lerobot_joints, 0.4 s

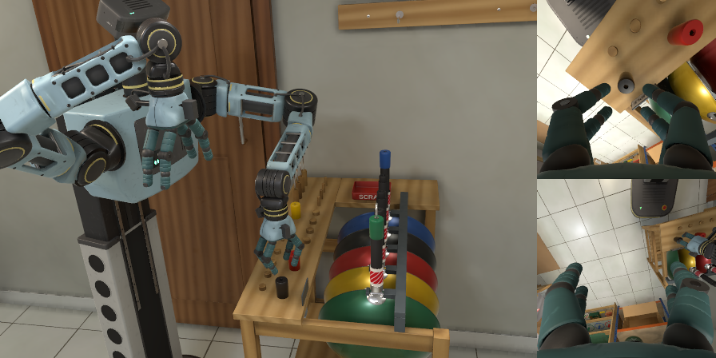R joints 153 59 -117 107 127 -109 -44, 369 -273 493, 0 0 -100, 0 100 0, 112, tips 19 -66 131, 19 66 131, -19 66 131, -19 -66 131. L joints 81 25 -105 107 -104 74 143, 383 41 102, 0 0 -100, 52 85 0, 41, tips 18 29 131, 19 -28 131, -19 -28 131, -19 29 131. Torso joints 733. Base. Camera 947 -973 847, -45 80 -40, 88 46 -8
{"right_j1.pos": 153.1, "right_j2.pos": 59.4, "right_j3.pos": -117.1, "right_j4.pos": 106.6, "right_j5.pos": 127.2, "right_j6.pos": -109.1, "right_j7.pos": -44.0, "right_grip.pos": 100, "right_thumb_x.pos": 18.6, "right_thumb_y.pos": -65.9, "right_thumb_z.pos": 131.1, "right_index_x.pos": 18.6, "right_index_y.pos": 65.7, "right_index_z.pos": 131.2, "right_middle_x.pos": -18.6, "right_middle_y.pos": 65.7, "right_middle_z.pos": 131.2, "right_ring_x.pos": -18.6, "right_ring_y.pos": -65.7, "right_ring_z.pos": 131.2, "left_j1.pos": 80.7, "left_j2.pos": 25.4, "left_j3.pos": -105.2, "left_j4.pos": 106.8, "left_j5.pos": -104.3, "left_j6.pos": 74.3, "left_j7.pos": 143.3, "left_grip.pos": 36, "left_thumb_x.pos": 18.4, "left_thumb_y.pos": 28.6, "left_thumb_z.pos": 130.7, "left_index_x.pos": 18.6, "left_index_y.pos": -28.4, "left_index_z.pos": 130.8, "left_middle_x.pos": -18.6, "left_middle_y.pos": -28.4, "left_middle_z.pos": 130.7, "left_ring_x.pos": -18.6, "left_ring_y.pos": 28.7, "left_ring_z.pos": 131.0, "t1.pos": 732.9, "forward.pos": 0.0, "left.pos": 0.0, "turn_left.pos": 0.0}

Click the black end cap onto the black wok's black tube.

{"right_j1.pos": 153.1, "right_j2.pos": 59.5, "right_j3.pos": -117.2, "right_j4.pos": 106.8, "right_j5.pos": 127.1, "right_j6.pos": -109.0, "right_j7.pos": -43.9, "right_grip.pos": 100, "right_thumb_x.pos": 18.6, "right_thumb_y.pos": -65.8, "right_thumb_z.pos": 131.2, "right_index_x.pos": 18.6, "right_index_y.pos": 65.7, "right_index_z.pos": 131.2, "right_middle_x.pos": -18.6, "right_middle_y.pos": 65.7, "right_middle_z.pos": 131.2, "right_ring_x.pos": -18.6, "right_ring_y.pos": -65.7, "right_ring_z.pos": 131.2, "left_j1.pos": 75.8, "left_j2.pos": 22.6, "left_j3.pos": -109.5, "left_j4.pos": 100.7, "left_j5.pos": -108.9, "left_j6.pos": 68.7, "left_j7.pos": 142.8, "left_grip.pos": 25, "left_thumb_x.pos": 18.4, "left_thumb_y.pos": 21.7, "left_thumb_z.pos": 130.7, "left_index_x.pos": 18.6, "left_index_y.pos": -21.7, "left_index_z.pos": 130.8, "left_middle_x.pos": -18.6, "left_middle_y.pos": -21.7, "left_middle_z.pos": 130.7, "left_ring_x.pos": -18.6, "left_ring_y.pos": 20.3, "left_ring_z.pos": 131.0, "t1.pos": 733.9, "forward.pos": -0.1, "left.pos": 0.2, "turn_left.pos": 0.0}
